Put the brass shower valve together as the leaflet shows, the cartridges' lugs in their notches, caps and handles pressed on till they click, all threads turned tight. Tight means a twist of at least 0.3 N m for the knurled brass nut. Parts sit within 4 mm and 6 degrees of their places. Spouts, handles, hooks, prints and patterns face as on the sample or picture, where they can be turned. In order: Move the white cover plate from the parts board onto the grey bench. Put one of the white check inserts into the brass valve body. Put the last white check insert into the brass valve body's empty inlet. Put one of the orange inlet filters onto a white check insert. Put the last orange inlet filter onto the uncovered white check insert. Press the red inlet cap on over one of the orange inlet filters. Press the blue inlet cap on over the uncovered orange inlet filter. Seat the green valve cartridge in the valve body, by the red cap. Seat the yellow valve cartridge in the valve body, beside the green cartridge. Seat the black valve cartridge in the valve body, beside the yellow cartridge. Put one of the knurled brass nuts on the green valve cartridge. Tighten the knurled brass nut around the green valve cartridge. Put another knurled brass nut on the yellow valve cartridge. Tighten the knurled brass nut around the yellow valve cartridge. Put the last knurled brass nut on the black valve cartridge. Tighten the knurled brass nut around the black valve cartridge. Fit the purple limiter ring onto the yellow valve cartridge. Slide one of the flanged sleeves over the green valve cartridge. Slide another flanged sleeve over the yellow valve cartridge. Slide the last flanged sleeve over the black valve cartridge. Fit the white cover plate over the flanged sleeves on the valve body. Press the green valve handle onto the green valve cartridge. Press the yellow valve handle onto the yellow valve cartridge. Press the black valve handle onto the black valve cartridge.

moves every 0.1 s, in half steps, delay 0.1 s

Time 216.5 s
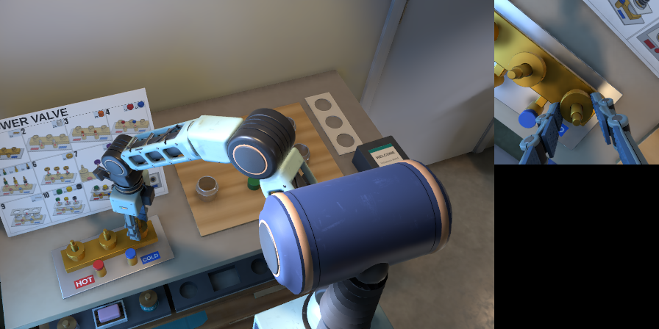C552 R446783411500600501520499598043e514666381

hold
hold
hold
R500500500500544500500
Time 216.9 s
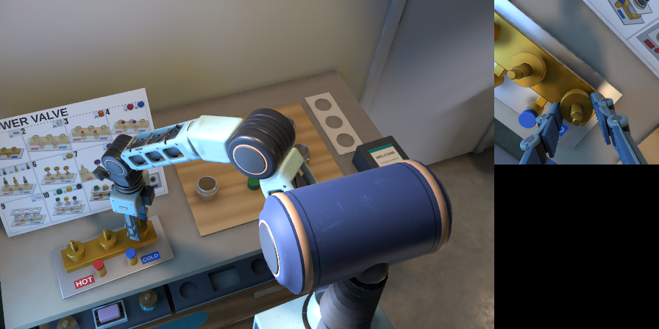C552 R446783411500600501520499598042e514666381

R500500500500586500500e485498474
R501500502500600500500
R501500502500602500500
R501500502501600502500
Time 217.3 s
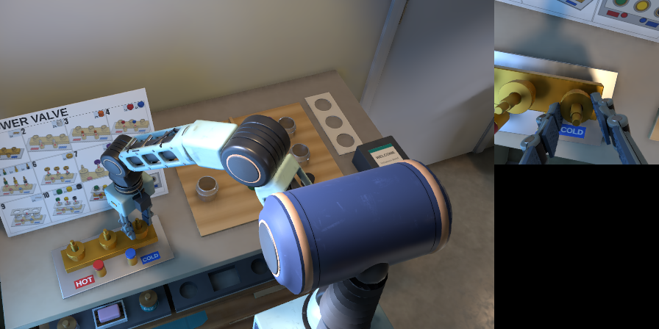C552 R446783411500600501572499570042e512666377

R501500502501600502500
R501500502501600502500
R502500504501602502500
R502500504501602502500
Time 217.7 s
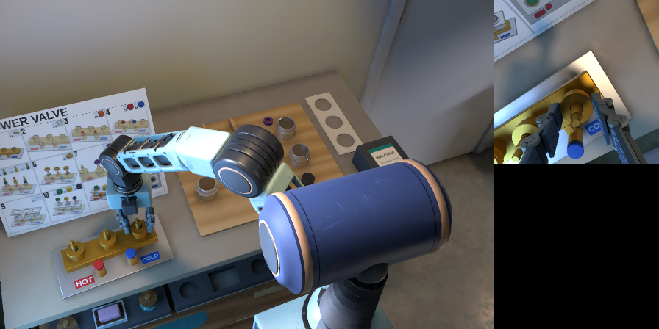C552 R446783411501600501600499501042e509666372

R502500504501600502500
R503500503501600502500
R503500503501600502500
R503500503503602501500
